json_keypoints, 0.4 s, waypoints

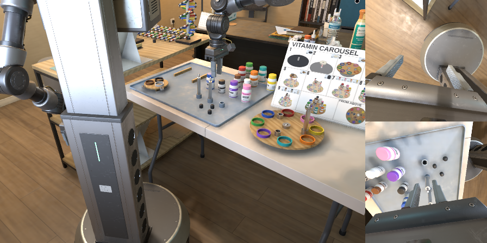R 302 -363 879, 0 0 -100, -87 50 0, 31. L 96 248 584, 8 -3 -100, -13 -99 1, 110. Base. Camera -934 -457 1373, 84 17 -51, 18 -98 -3
{"right": {"points": [302.0, -363.4, 999.1, 324.2, -376.2, 879.1, 280.0, -350.7, 879.1]}, "left": {"points": [85.7, 250.9, 703.3, 87.4, 183.3, 584.7, 103.7, 312.3, 582.8]}, "base": [0.0, 0.0, 0.000]}

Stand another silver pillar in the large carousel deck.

{"right": {"points": [321.9, -335.7, 996.6, 344.1, -348.5, 876.7, 299.9, -323.0, 876.6]}, "left": {"points": [85.2, 250.9, 703.4, 86.8, 183.3, 584.9, 103.2, 312.3, 582.9]}}
